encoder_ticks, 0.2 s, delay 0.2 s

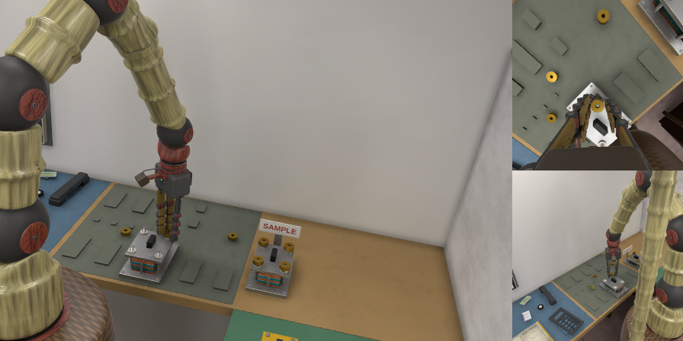R joints -2 6 38 106 0 31 24, 488 18 79, 0 0 -100, -37 -93 0, 31. Torso joints 206. Base. Camera -430 -691 883, 78 41 -47, 52 -85 12
2023,2113,2476,3251,2045,2398,2320,31,206,0,0,2048

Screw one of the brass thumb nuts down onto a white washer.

2022,2114,2475,3249,2045,2399,1726,31,206,0,0,2048
